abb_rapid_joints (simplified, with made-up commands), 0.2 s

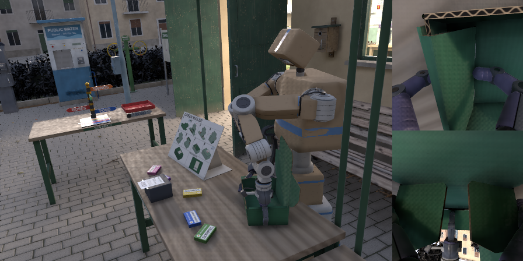R joints 66 -3 -116 93 -14 -25 -14, 243 166 61, 5 73 -68, -100 7 0, 126, tips 0 -92 135, 0 90 136. L joints 95 -17 128 121 56 -15 -102, 269 377 56, -1 0 -100, -7 -100 0, 34, tips 0 28 130, 0 -23 130. Torso joints 503. Base. Camera 479 1376 800, 3 -94 -33, -100 0 -8
T_ROB_R: MoveAbsJ [66.1,-2.9,-115.9,92.9,-14.2,-24.6,-14.2], v10, fine, tool0;
T_ROB_R: g_MoveTo 126.1;
T_ROB_R: Set_thumb [0.0,-91.6,134.9];
T_ROB_R: Set_index [0.0,89.7,136.3];
T_ROB_L: MoveAbsJ [94.6,-16.7,128.0,120.7,55.7,-14.5,-102.4], v10, fine, tool0;
T_ROB_L: g_MoveTo 34.5;
T_ROB_L: Set_thumb [0.0,28.4,129.5];
T_ROB_L: Set_index [0.0,-22.6,130.2];
Set_torso [503.5];
Set_base [0.0,0.0,0.0];

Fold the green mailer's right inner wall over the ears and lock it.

T_ROB_R: MoveAbsJ [66.2,-3.1,-115.8,92.7,-14.3,-24.5,-14.1], v10, fine, tool0;
T_ROB_R: Set_thumb [0.0,-87.6,136.9];
T_ROB_R: Set_index [0.0,83.7,139.3];
T_ROB_L: MoveAbsJ [94.3,-16.8,128.2,120.5,55.4,-15.0,-102.1], v10, fine, tool0;
T_ROB_L: g_MoveTo 32.5;
T_ROB_L: Set_thumb [0.0,27.8,129.5];
T_ROB_L: Set_index [0.0,-21.0,130.1];
